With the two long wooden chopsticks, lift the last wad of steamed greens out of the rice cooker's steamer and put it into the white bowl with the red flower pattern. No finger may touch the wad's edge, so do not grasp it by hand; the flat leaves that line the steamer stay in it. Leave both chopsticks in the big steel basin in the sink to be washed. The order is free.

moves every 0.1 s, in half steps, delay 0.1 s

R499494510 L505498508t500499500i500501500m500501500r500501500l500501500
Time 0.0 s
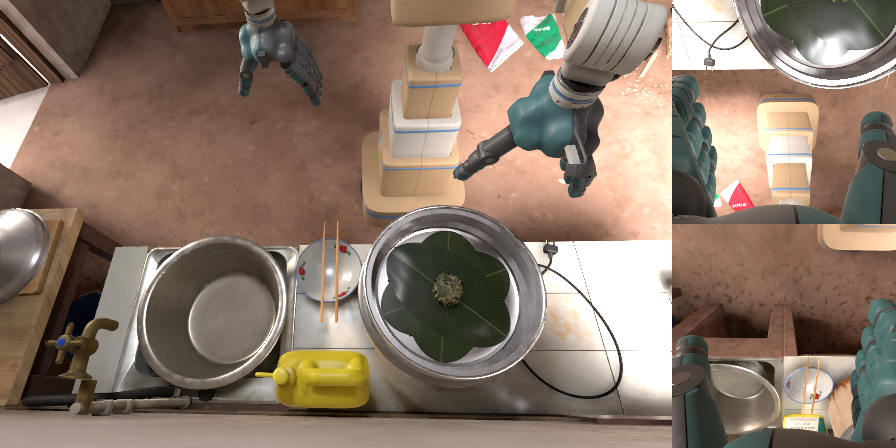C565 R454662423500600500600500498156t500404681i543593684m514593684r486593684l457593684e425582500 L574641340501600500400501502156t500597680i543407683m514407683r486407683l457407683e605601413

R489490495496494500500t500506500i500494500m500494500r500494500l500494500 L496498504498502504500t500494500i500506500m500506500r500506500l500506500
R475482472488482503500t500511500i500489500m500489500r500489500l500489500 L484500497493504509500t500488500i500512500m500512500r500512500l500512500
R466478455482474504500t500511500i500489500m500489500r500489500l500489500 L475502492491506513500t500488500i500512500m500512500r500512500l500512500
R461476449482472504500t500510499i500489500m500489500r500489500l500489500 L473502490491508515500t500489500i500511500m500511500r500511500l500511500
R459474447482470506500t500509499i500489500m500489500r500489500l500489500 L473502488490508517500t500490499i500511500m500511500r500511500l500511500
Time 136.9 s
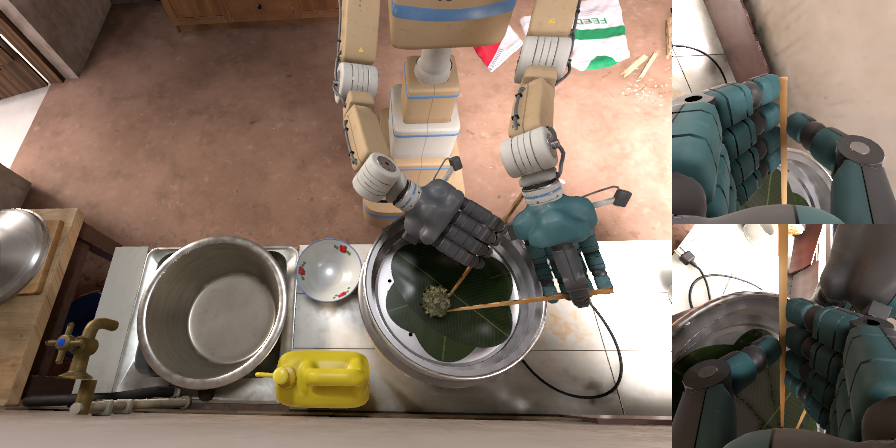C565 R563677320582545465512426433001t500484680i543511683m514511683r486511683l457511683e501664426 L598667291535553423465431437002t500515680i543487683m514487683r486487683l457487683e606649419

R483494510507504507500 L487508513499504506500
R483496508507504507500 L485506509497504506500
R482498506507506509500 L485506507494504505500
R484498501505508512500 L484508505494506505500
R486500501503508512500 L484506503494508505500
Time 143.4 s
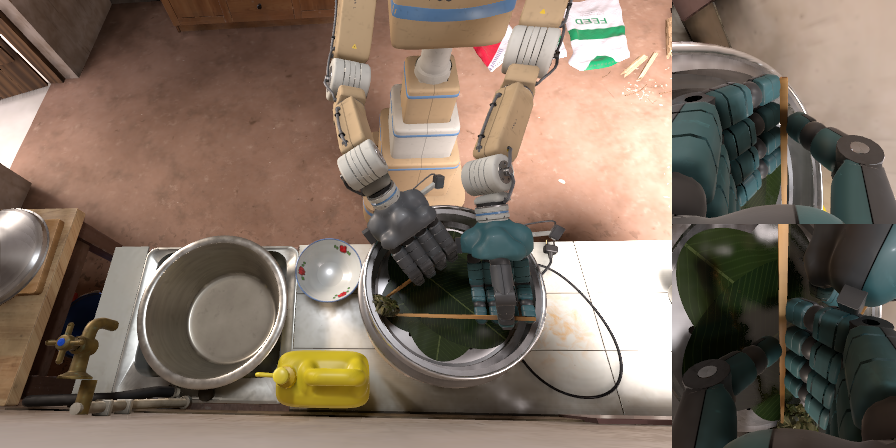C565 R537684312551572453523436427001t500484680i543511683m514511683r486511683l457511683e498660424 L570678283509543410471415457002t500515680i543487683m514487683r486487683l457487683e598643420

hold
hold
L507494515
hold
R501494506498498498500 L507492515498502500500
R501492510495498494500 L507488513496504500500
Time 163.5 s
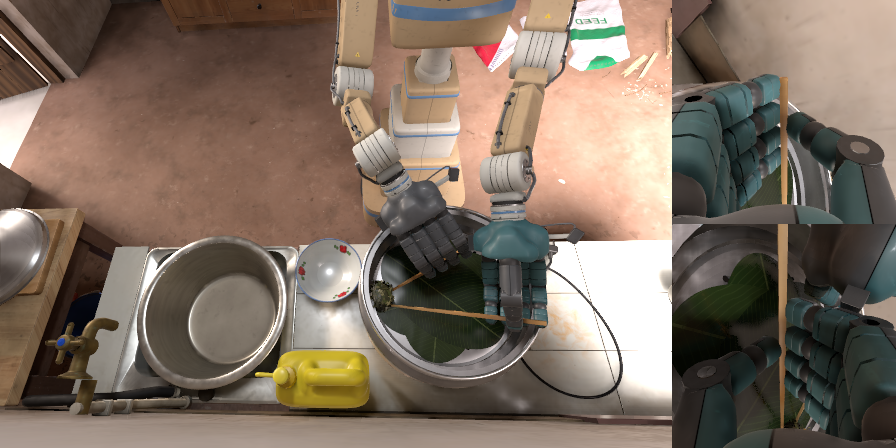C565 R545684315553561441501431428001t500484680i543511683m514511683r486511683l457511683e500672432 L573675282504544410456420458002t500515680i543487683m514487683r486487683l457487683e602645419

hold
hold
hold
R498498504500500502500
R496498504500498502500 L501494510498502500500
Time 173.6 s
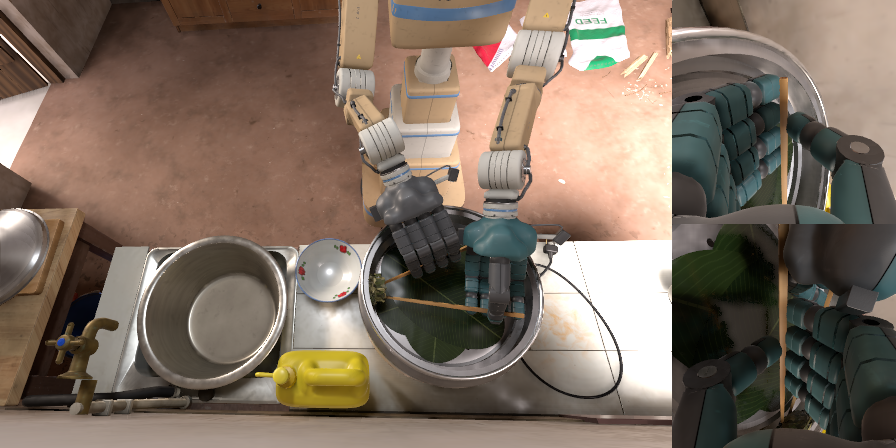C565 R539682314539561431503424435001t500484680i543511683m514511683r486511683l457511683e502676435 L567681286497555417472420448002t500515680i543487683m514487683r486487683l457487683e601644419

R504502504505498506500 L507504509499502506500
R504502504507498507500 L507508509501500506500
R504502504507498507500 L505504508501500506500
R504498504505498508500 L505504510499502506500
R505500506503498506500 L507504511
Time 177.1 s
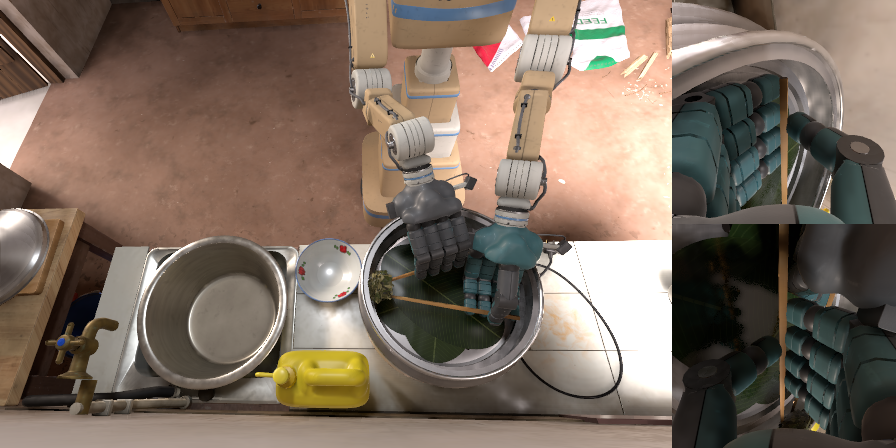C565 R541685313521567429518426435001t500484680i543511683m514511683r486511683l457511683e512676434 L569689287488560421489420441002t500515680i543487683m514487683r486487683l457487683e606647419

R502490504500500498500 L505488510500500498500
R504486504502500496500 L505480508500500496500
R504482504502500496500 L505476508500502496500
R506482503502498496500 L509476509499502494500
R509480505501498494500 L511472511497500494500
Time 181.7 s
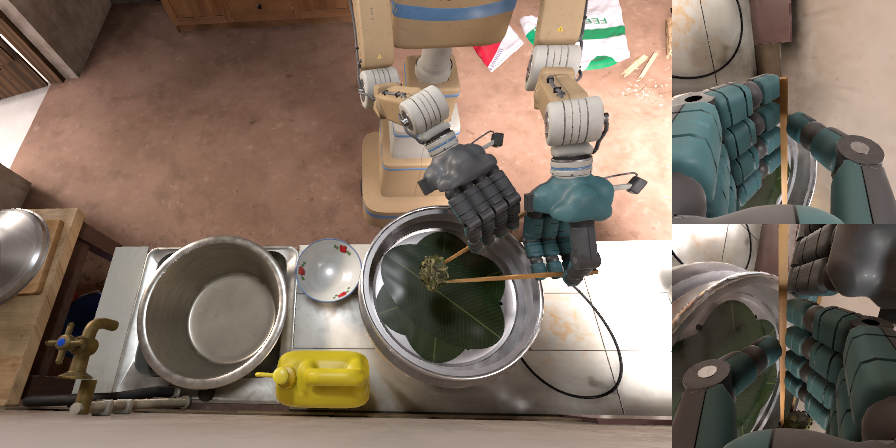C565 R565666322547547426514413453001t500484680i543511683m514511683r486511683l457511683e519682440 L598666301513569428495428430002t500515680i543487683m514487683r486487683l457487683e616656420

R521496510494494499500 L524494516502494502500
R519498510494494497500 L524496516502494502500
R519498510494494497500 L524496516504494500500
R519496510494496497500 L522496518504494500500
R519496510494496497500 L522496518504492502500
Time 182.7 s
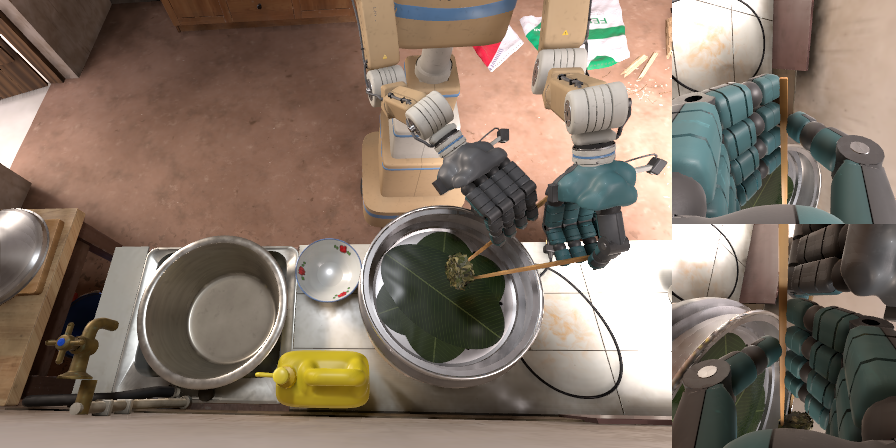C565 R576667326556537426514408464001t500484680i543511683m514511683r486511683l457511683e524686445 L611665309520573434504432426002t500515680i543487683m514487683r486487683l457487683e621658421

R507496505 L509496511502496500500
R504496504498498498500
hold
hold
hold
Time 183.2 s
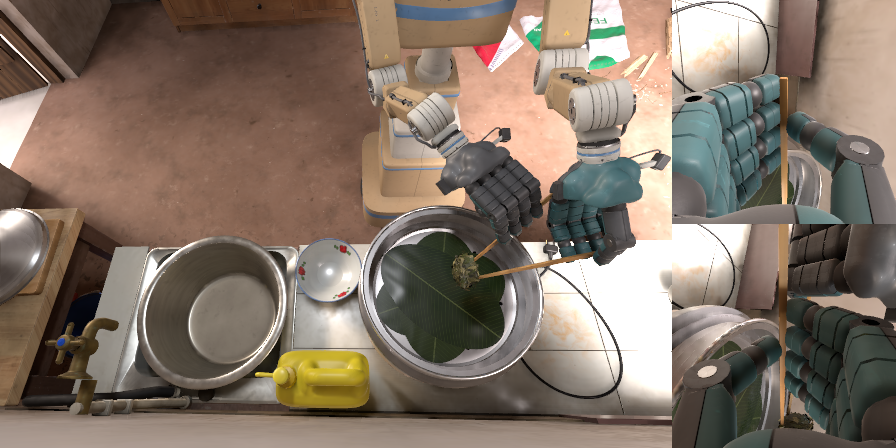C565 R577667326558535427513407466001t500484680i543511683m514511683r486511683l457511683e524686446 L613665310521574436506433426002t500515680i543487683m514487683r486487683l457487683e621659421

hold
hold
R496496504 L498496502
L496496502
L496496502
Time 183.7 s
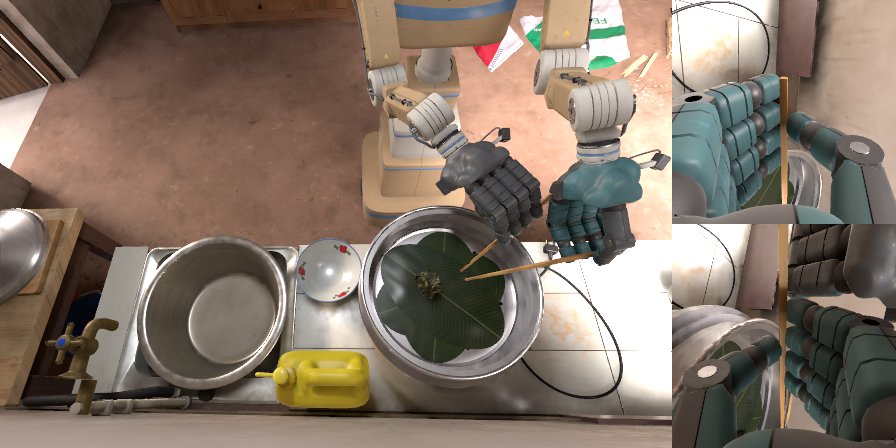C565 R577667326558535427513407466001t500484680i543511683m514511683r486511683l457511683e524686446 L612665310521574436506433426002t500515680i543487683m514487683r486487683l457487683e621658420

hold
hold
hold
hold
hold
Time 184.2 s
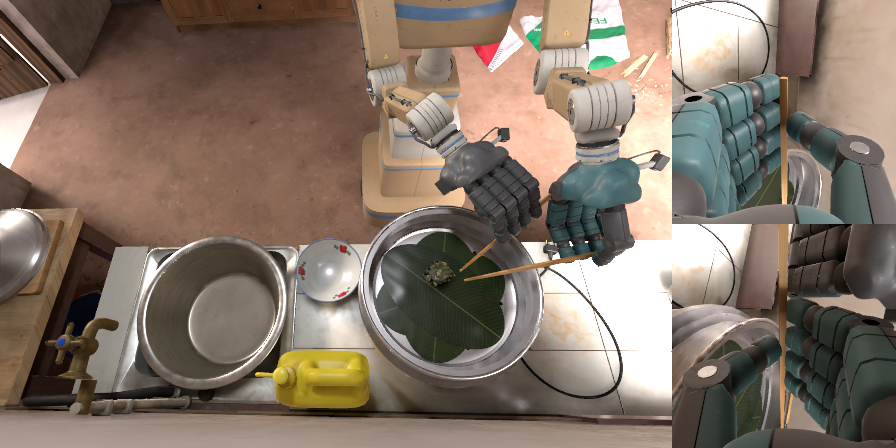C565 R577667326558535427513407466001t500484680i543511683m514511683r486511683l457511683e524686446 L612665310521574436506433426002t500515680i543487683m514487683r486487683l457487683e621658420

hold
R499494514510500495500 L502494520506498495500
R500492526517498490500 L503492536511494491500
R501494534521496488500 L502492544513492487500
R499500536525494488500 L502498546515492485500
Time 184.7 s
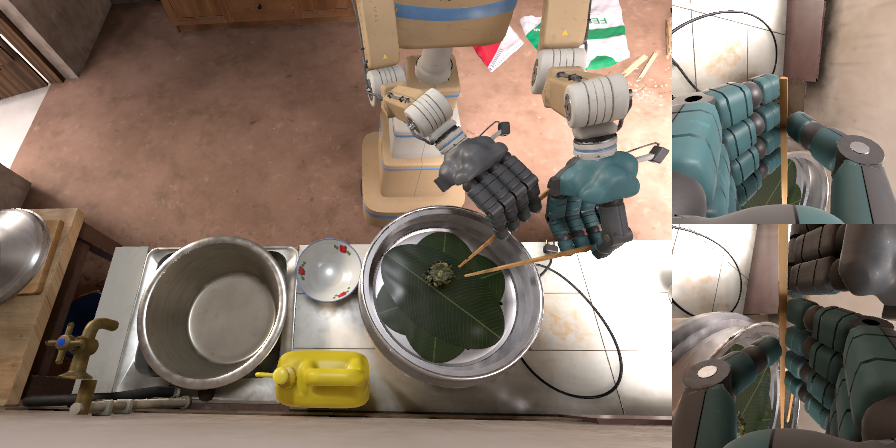C565 R577667331561539432508411456001t500484680i543511683m514511683r486511683l457511683e522686445 L613665316528576442505438422002t500515680i543487683m514487683r486487683l457487683e618658421

R499504534523494488500 L504502542515494487500
R501508530519496490500 L503506538513494489500
R500514526517496492500 L505508534511494489500
R500514520517494490500 L500508526509496489500
R495514509517494490500 L493506513511496487500
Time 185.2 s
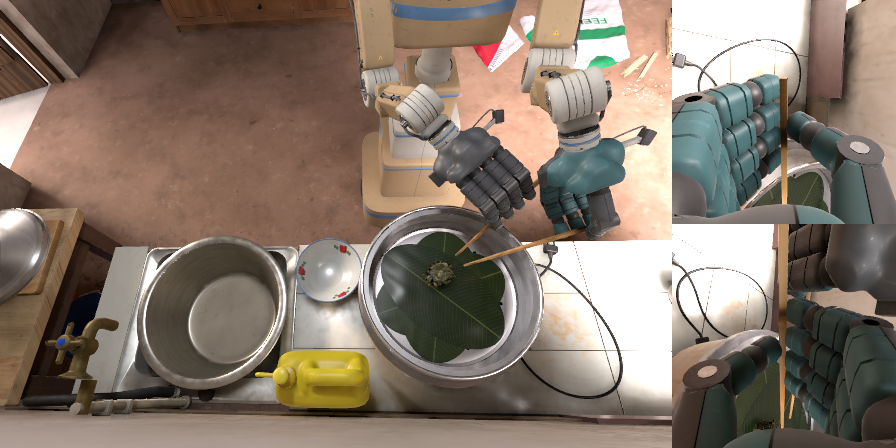C565 R577670338568545442502420440001t500484680i543511683m514511683r486511683l457511683e518686445 L614667325539579452503447415002t500515680i543487683m514487683r486487683l457487683e613659422

R488512499517494492500 L488502501511496487500
R485512493517494492500 L482498496511498487500
R485510491515496493500 L481498494509500487500
R483504491515496493500 L483496490507502487500
R483500490515496493500 L485496489505504489500
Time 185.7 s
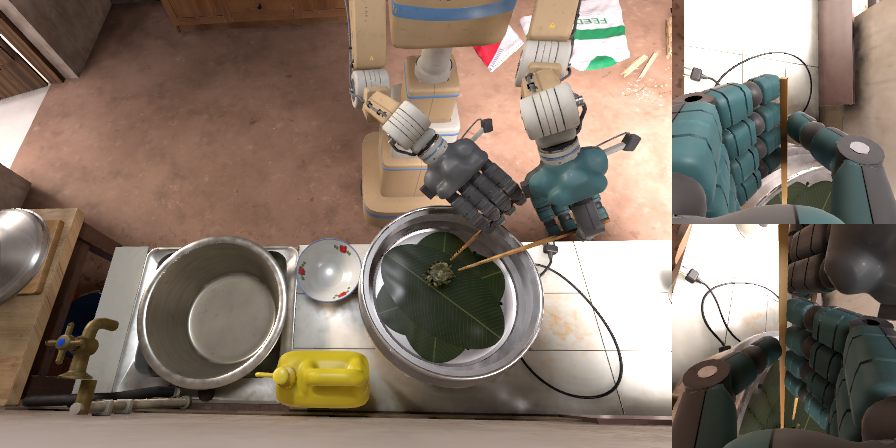C565 R573674336574548453499431428001t500484680i543511683m514511683r486511683l457511683e510682440 L610668323550577460497455411002t500515680i543487683m514487683r486487683l457487683e607650419

R483496490513496493500 L487496487503506494500
R485494491512496495500 L491498487502506496500
R493494495506498497500 L497496492t500483492
R500496500
hold
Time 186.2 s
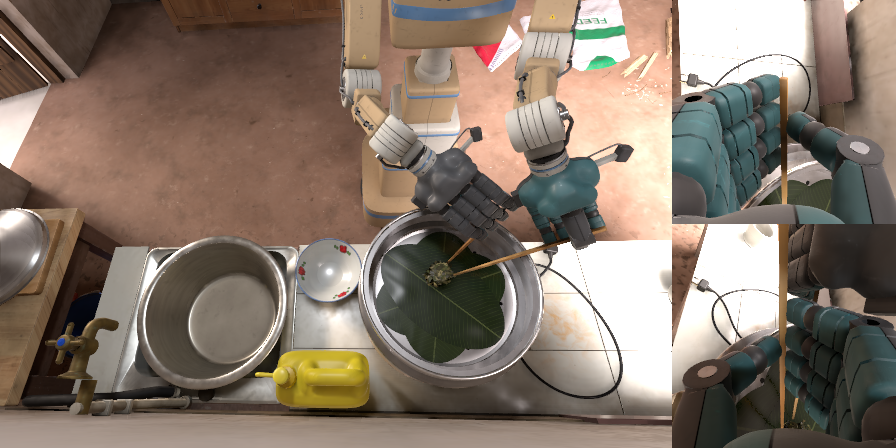C565 R570674333577548459498437422001t500484680i543511683m514511683r486511683l457511683e506677435 L607668319552576460493457410002t500515680i543487683m514487683r486487683l457487683e605645418

L503496506
L502496504500502500500
hold
hold
R504496504
R504496504
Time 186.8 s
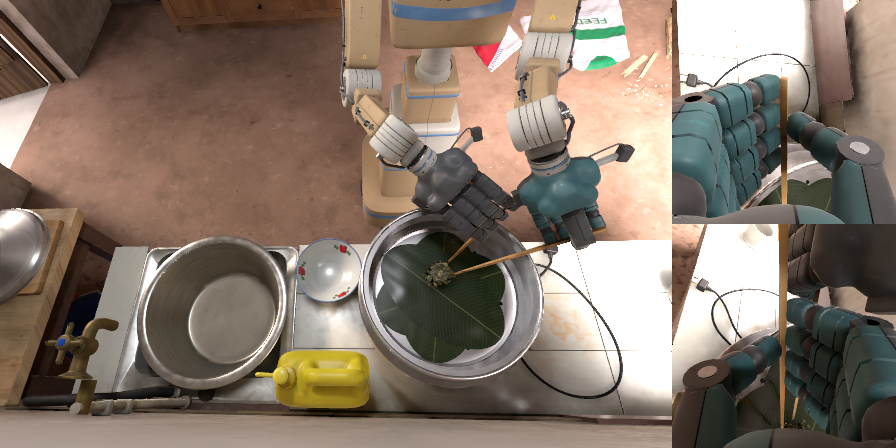C565 R570674333577548459498437422001t500484680i543511683m514511683r486511683l457511683e506677435 L607668319551576460492457410002t500515680i543487683m514487683r486487683l457487683e605645418

hold
hold
R496496498 L496498498
R489496493502500500500 L489498493498504500500
R483496490 L485496487496506500500
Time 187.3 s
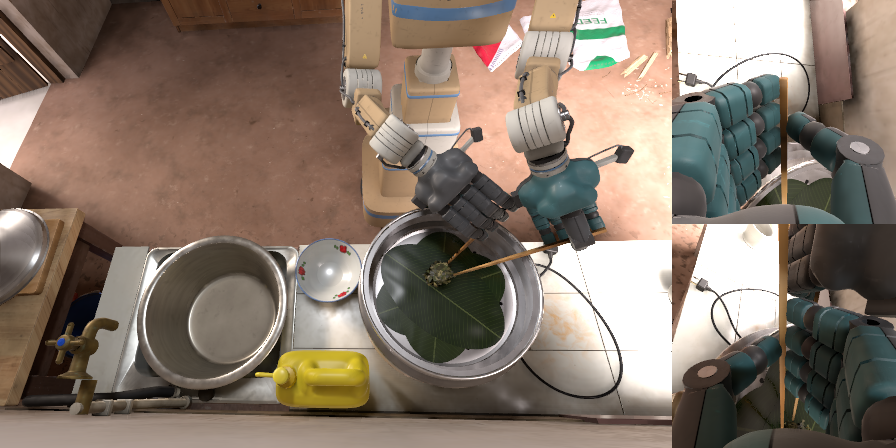C565 R569674332577549459498438422001t500484680i543511683m514511683r486511683l457511683e505676435 L606668318551576459491457410002t500515680i543487683m514487683r486487683l457487683e605644418

R481496488502500500500 L485498485496506500500
R481496488 L482496484496506500500
R481496488500502500500 L482496484496508500500
R481496488 L482498484496510500500
R481496488500502502500 L484500483494510501500
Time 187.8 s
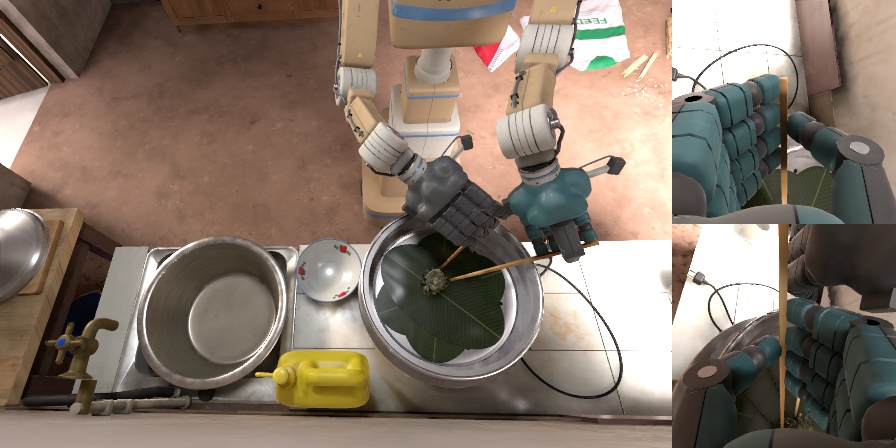C565 R563674328577549459497438421001t500484680i543511683m514511683r486511683l457511683e501673432 L600669311548574453485454412002t500515680i543487683m514487683r486487683l457487683e602639417

R485498489500504502500 L484500481492510503500
R487498489498504502500 L484500481492512503500
R487500489498504504500 L486500481492512503500
R487500491497504506500 L486502481490512503500
R487500491496504504500 L486502481490512505500
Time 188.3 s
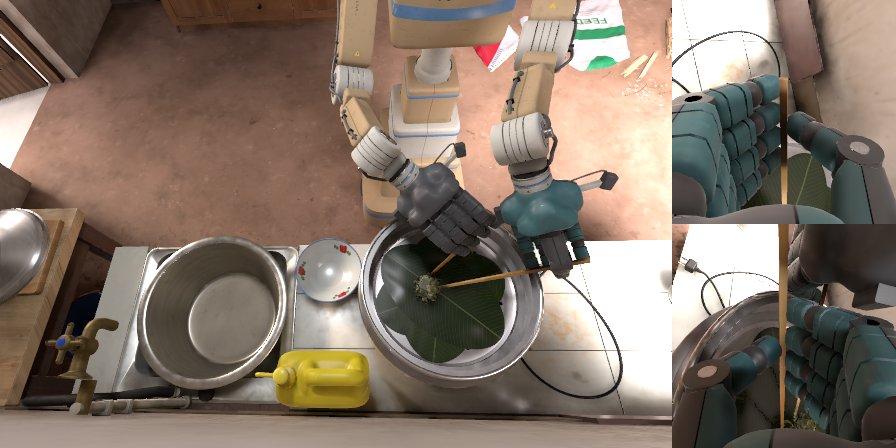C565 R559674324574551456497437422001t500484680i543511683m514511683r486511683l457511683e500671431 L595670304542571443477448418002t500515680i543487683m514487683r486487683l457487683e601637417

R487502491496504504500 L484502481492512505500
R489502491496504504500 L484502483490512503500
R489502493496506504500 L485504485490512505500
R487502493497506506500 L485506485490512505500
R489504493497506506500 L484500483490512505500
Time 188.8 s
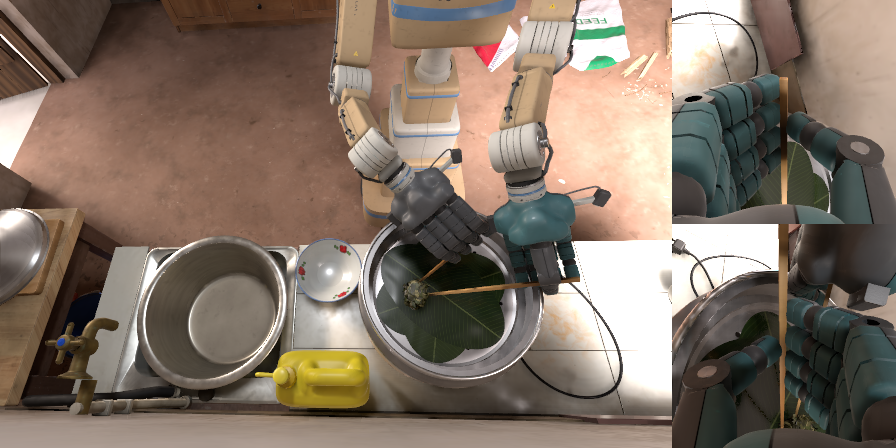C565 R554676321570553451496435424001t500484680i543511683m514511683r486511683l457511683e499671431 L589672296532568434471440425002t500515680i543487683m514487683r486487683l457487683e601638417

R489504493497506506500 L483504486490514505500
R489504495497504506500 L483504486488514505500
R489504495495504507500 L483508490488512505500
R491506495495506509500 L483506490490512505500
R494506497497506508500 L487504493490512505500
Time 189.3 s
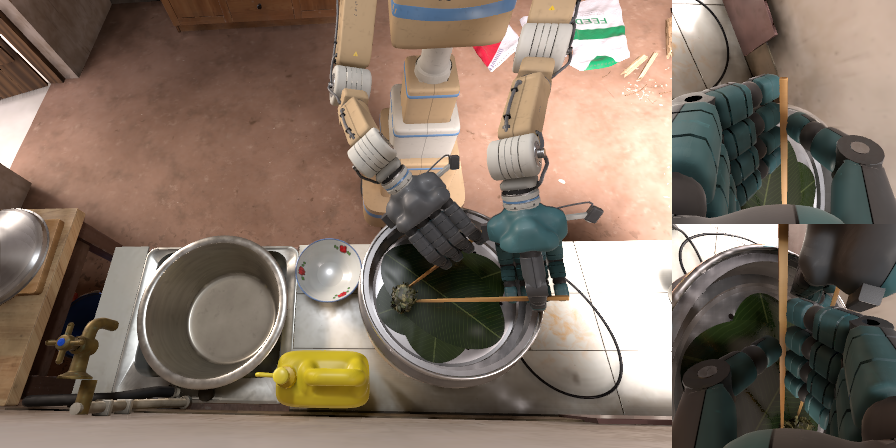C565 R551679318564555446497432427001t500484680i543511683m514511683r486511683l457511683e499672432 L583675290522562425465433434002t500515680i543487683m514487683r486487683l457487683e602639417

R496504496497504506500 L492500497490510505500
hold
L501496508
R500496504
hold
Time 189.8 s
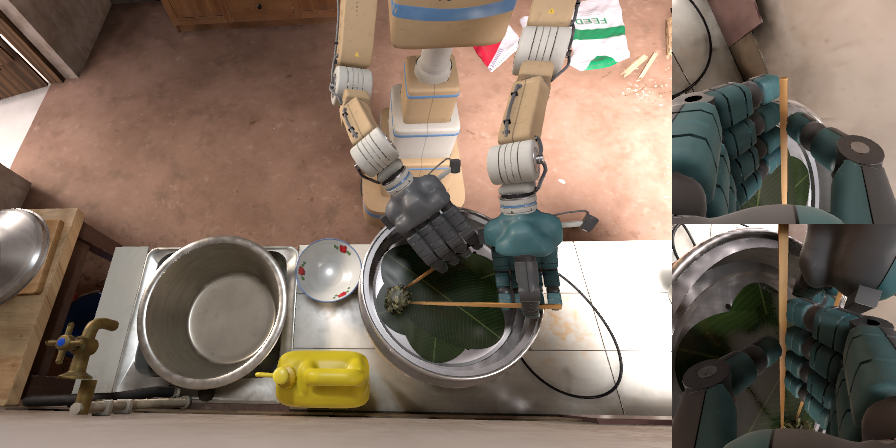C565 R550680317561556444497431428001t500484680i543511683m514511683r486511683l457511683e499673432 L581675288517560422464430439002t500515680i543487683m514487683r486487683l457487683e602641418

hold
hold
L509494511
L511496511
hold
hold
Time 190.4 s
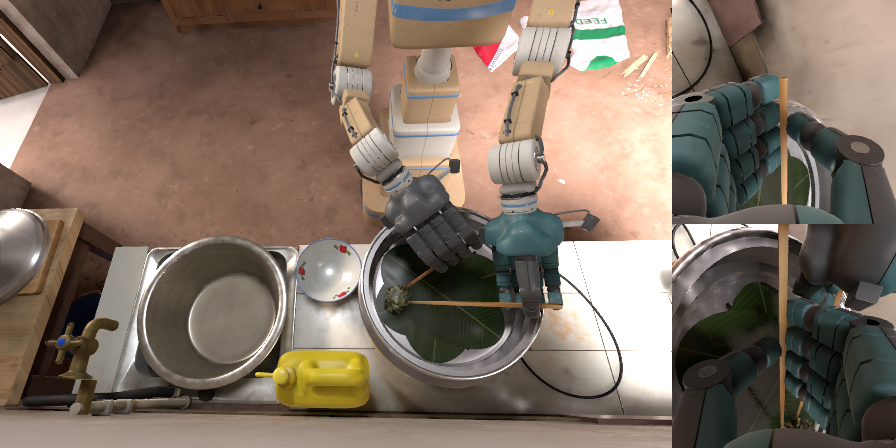C565 R550680317561556444497431428001t500484680i543511683m514511683r486511683l457511683e499673432 L582676288517560422464430439002t500515680i543487683m514487683r486487683l457487683e603642418

hold
R504498500496504500500 L503492506498502500500
R506502495492508501500 L502494502494504501500
R506506495492508503500 L500496500490504501500
R504504496492508505500 L496498498490506501500
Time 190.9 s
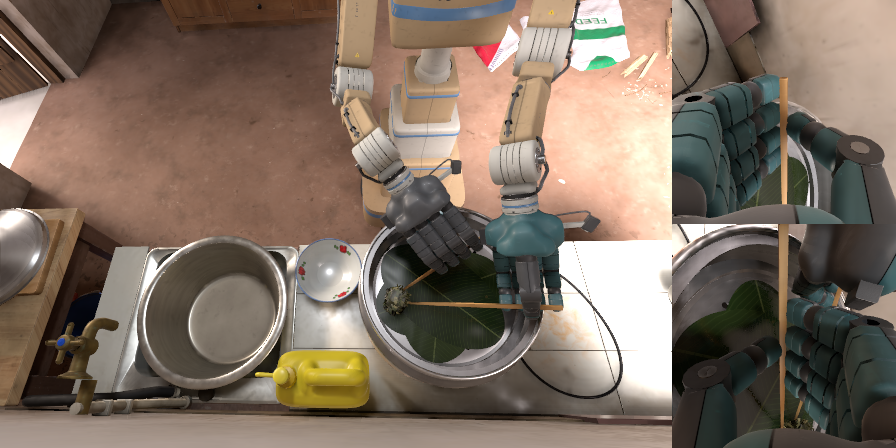C565 R550681316559554440495428430001t500484680i543511683m514511683r486511683l457511683e501675434 L581675287516558420463428441002t500515680i543487683m514487683r486487683l457487683e603643418

R498502496495504507500 L490496499490506503500
R492504497499500506500 L488500503492504503500
R488502499501500506500 L488500505494504503500
R488500501501500506500 L489498507494504503500
R488498503503498506500 L491500509494504503500
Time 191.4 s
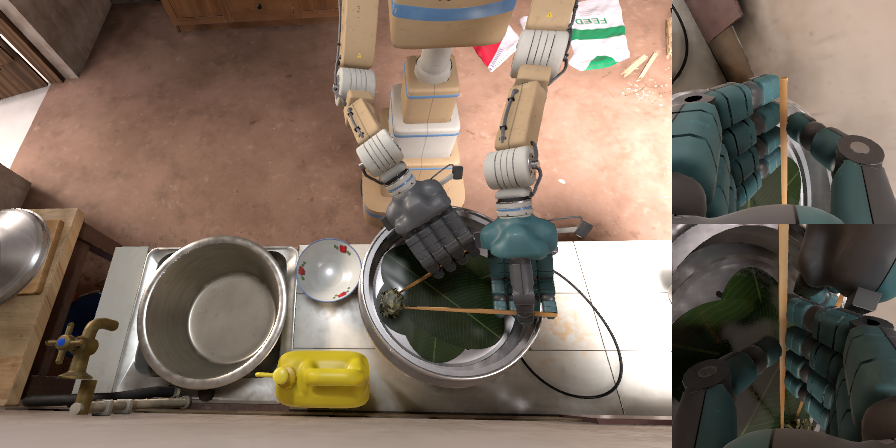C565 R548683314555556437497426432001t500484680i543511683m514511683r486511683l457511683e501675434 L577676284511552415462423448002t500515680i543487683m514487683r486487683l457487683e602645419

R490500505505498506500 L491500509494504505500
R492500503505498506500 L493500507494504505500
R494500503503498506500 L495500507
hold
hold
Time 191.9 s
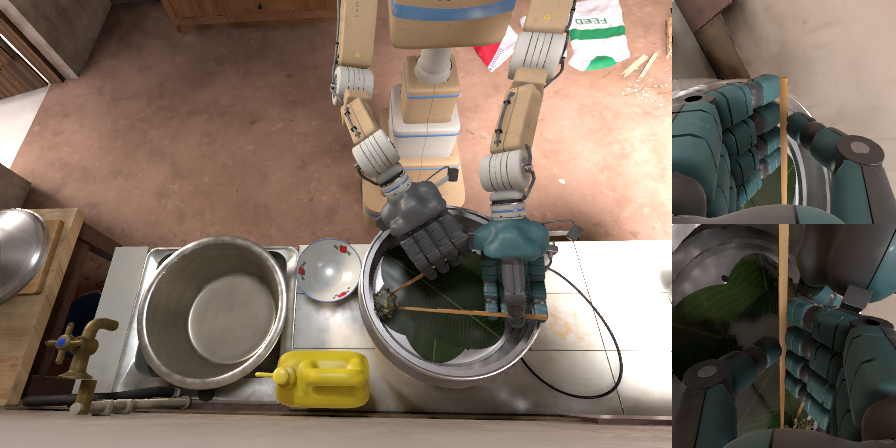C565 R545684314553560440502429430001t500484680i543511683m514511683r486511683l457511683e500673432 L574678284508549413463420452002t500515680i543487683m514487683r486487683l457487683e602645419

hold
hold
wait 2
R501496506502498502500 L507494509498500502500
L509494507496500502500
R503494508502496502500 L509494507496500502500
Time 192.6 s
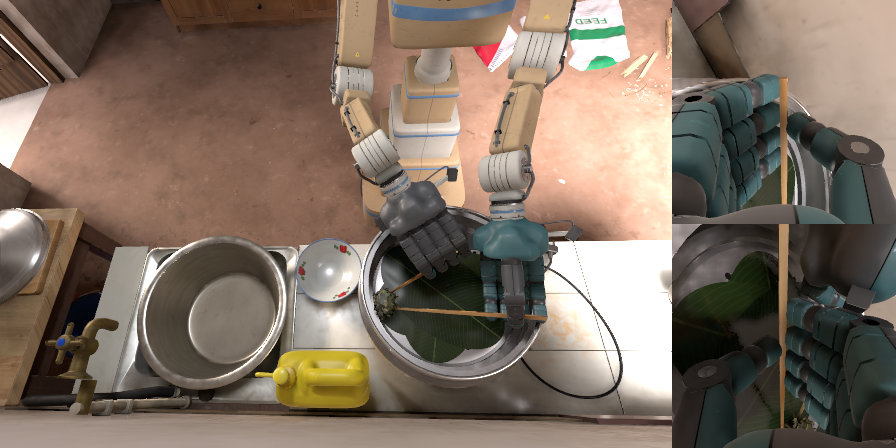C565 R544684315553561441503429429001t500484680i543511683m514511683r486511683l457511683e500672432 L574677283507547412463420453002t500515680i543487683m514487683r486487683l457487683e602646419

R503494508504496502500 L507496507494500503500
R499494508506496503500 L505496506492500501500
R497498506507496505500 L500498504492502501500
R494500505507496507500 L497498506490504503500
R494500505507496507500 L497498508490504503500
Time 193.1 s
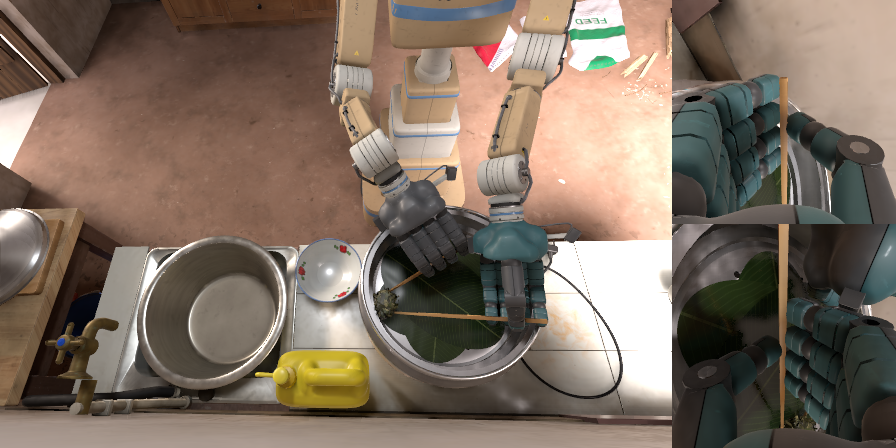C565 R543684316552566447509433426001t500484680i543511683m514511683r486511683l457511683e499669430 L574678282505542409464416459002t500515680i543487683m514487683r486487683l457487683e602648420

R494498503505496508500 L497498508492502503500
R494500503505498508500 L497496508494502503500
R494502503505500508500 L497498510494502503500
R498498502503500506500 L499498512496502502500
L503496512498502502500
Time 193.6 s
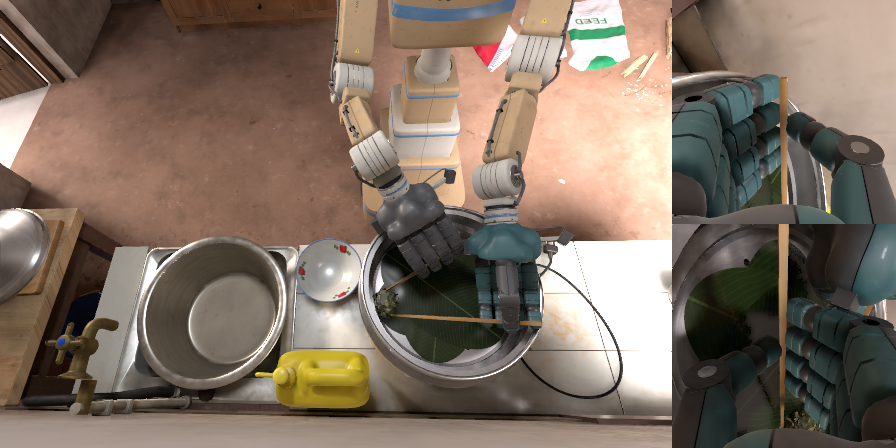C565 R541685316549572450514437423001t500484680i543511683m514511683r486511683l457511683e500666427 L571679281503537407465413465002t500515680i543487683m514487683r486487683l457487683e602649421

R502498504
hold
hold
R500496504498498500500 L505494514502500500500
R500496502 L505496516504498500500
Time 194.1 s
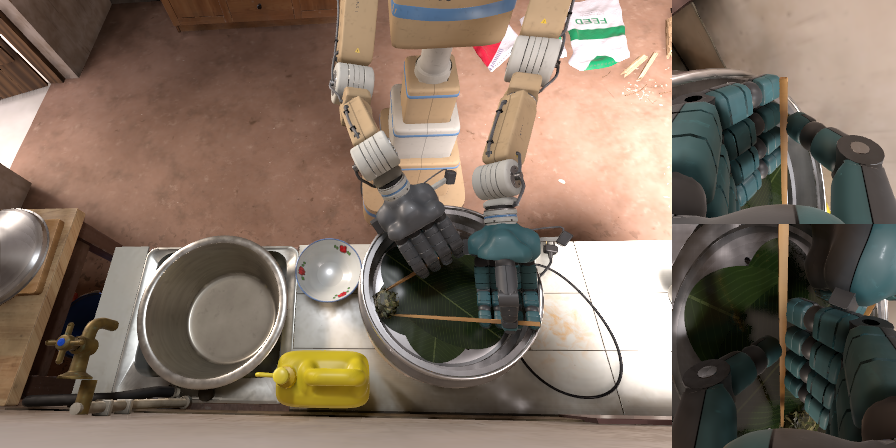C565 R541685316549572451515437424001t500484680i543511683m514511683r486511683l457511683e500666427 L571679281503537407465413465002t500515680i543487683m514487683r486487683l457487683e602650421

R500496500496496500500 L506496518504498502500
R500494500 L506498520506498501500
R500496500498498500500 L506498520508498501500
R500494500496498500500 L502496518508498503500
L503498516506498503500
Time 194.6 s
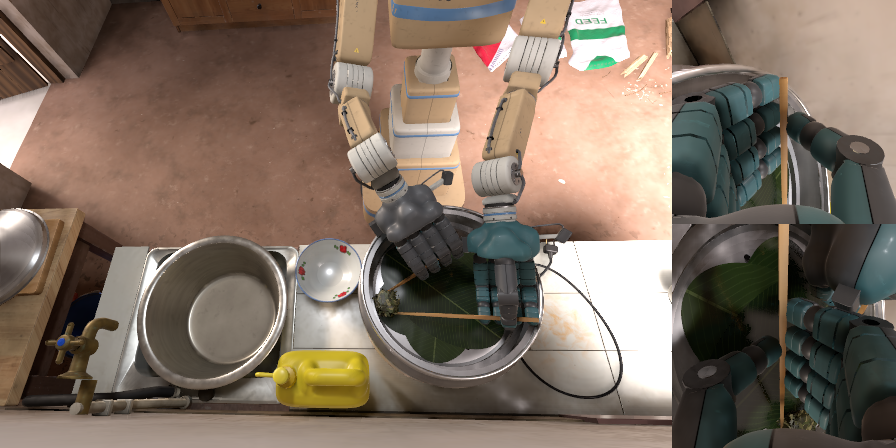C565 R541685315550570450516435425001t500484680i543511683m514511683r486511683l457511683e499666427 L571680283505543410468415458002t500515680i543487683m514487683r486487683l457487683e601649421

R498496502498498500500 L503498516504498502500
R500496502
L505494512
hold
hold
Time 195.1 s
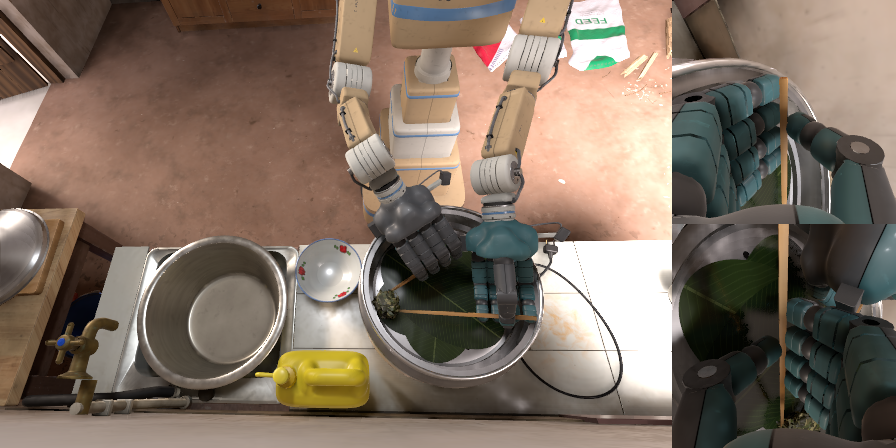C565 R540685314551570450517435426001t500484680i543511683m514511683r486511683l457511683e499665427 L571680284505544411468416456002t500515680i543487683m514487683r486487683l457487683e601649421

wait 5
L503494512502500502500
R500494502
R498494500498500502500 L501494514502498502500
R498496500496502502500 L501496514502498504500
R500496502 L499496514502500504500
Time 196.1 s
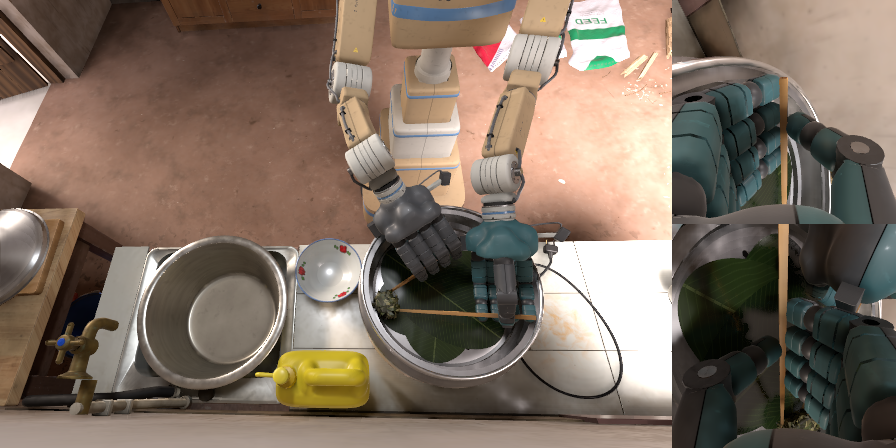C565 R540685314550570449517434427001t500484680i543511683m514511683r486511683l457511683e499666427 L571681285506546411470416454002t500515680i543487683m514487683r486487683l457487683e601648421

R500496502498500502500 L501498516504498504500
R498494500498500504500 L501498516505498506500
R496496500498500504500 L501498514
R498496502 L503500514500498504500
R498496504500500504500 L501500514500498504500
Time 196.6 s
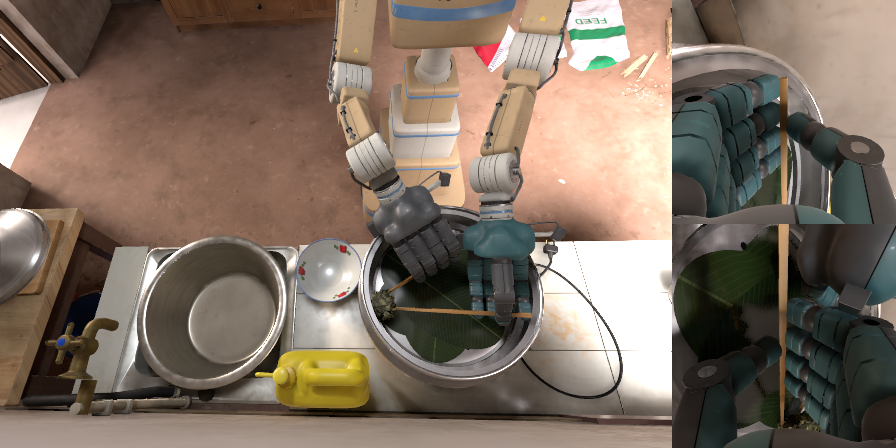C565 R539685313548570448519434427001t500484680i543511683m514511683r486511683l457511683e499665427 L570682286505549413474417452002t500515680i543487683m514487683r486487683l457487683e600648421

hold
hold
hold
hold
hold
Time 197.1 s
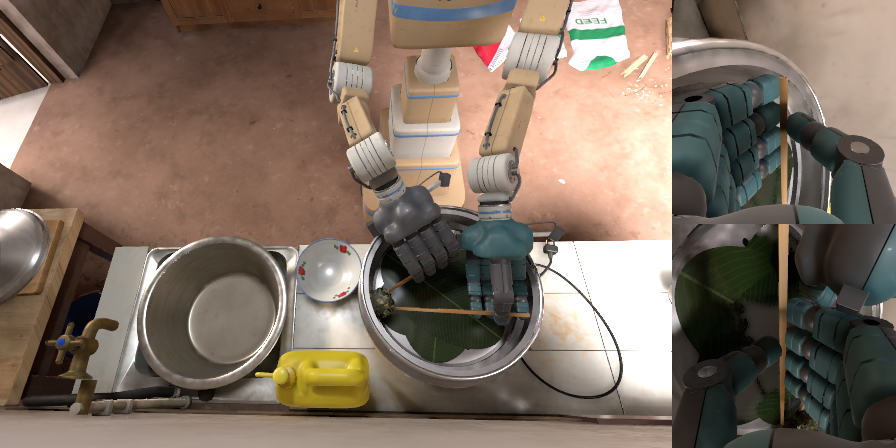C565 R538685313547571448519434427001t500484680i543511683m514511683r486511683l457511683e499665427 L569683286505549413475416451002t500515680i543487683m514487683r486487683l457487683e600648421

R500496502498500502500 L507496511500500502500
R500498502 L505500512501500506500
R502498502498500504500 L505504510501500508500
R502500502497500506500 L505504510501502508500
R502498502495502509500 L507506511501500510500
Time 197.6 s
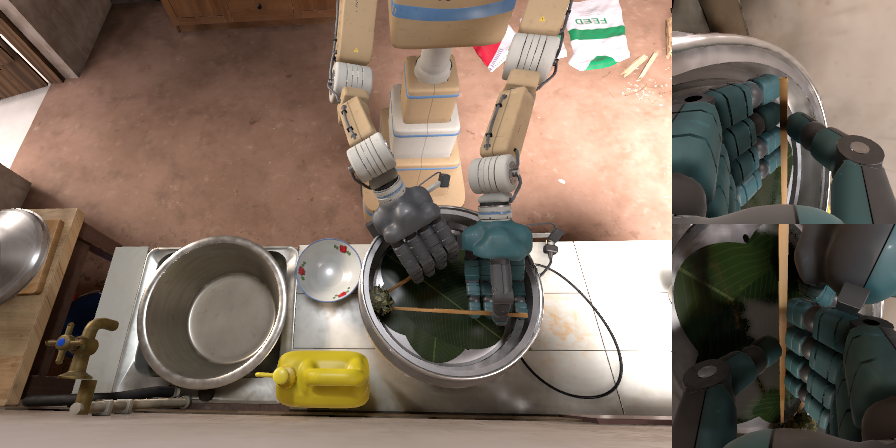C565 R538685313545572447521434428001t500484680i543511683m514511683r486511683l457511683e499666427 L569684286503550413479416451002t500515680i543487683m514487683r486487683l457487683e601648421

R504498504495504509500 L509508511503500512500
R508498501495504507500 L507508511503500512500
R508498499492504505500 L507506511503500510500
R504496500494504505500 L507506511503500508500
R504496502496504504500 L507502511503500506500
